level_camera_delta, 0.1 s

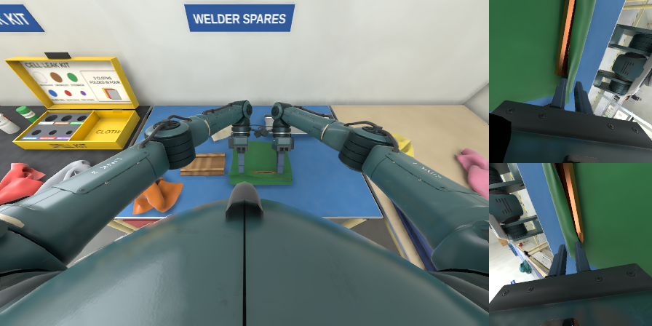R 132 512 337, -1 71 -71, 0 71 71, 16. L -11 506 336, 0 74 -67, -1 -67 -74, 16. Base. Head 0 54. Camera 1349, 0 81 58, 100 0 0

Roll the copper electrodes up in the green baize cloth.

R500497496500500500508 L500497496500500500508 B500500500
